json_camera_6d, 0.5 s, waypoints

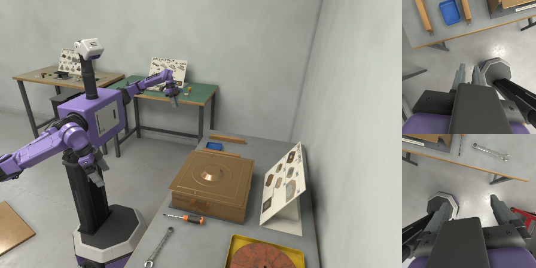R -404 171 1059, 35 80 49, 14 47 -87, 94. L -170 -193 1751, 26 94 22, -67 34 -67, 18. Base. Camera 941, 3 -88 -47
{"right": {"position": [-0.404, 0.171, 1.059], "rotation": [0.928, -0.370, -0.050, 0.141, 0.470, -0.871], "gripper": 0.094}, "left": {"position": [-0.170, -0.193, 1.751], "rotation": [0.701, -0.025, -0.713, -0.666, 0.336, -0.667], "gripper": 0.018}, "base": [0.000, 0.000, 0.000]}

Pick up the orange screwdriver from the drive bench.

{"right": {"position": [-0.400, 0.174, 1.059], "rotation": [0.930, -0.365, -0.048, 0.141, 0.473, -0.870], "gripper": 0.094}, "left": {"position": [-0.165, -0.190, 1.750], "rotation": [0.703, -0.020, -0.711, -0.666, 0.334, -0.667], "gripper": 0.018}, "base": [0.126, -0.005, -0.075]}
